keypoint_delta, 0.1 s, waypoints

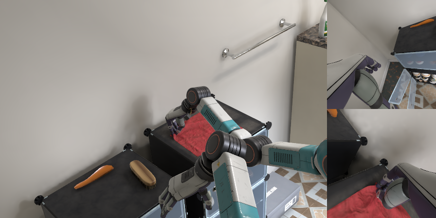R -57 1044 1450, -2 100 1, -89 -2 46, 0, tips 17 46 118, 24 58 122, 5 54 121, -13 52 120, -28 55 107. L -25 809 796, 0 100 0, 100 0 -6, 93, tips 15 10 122, 21 -103 119, 4 -105 123, -13 -106 119, -28 -102 98. Camera 1057, -6 54 84, 99 10 0

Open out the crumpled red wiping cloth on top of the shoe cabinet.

R500503500500500500500500499t502522488i496481493m500492497r500497500l500497500 L500500501
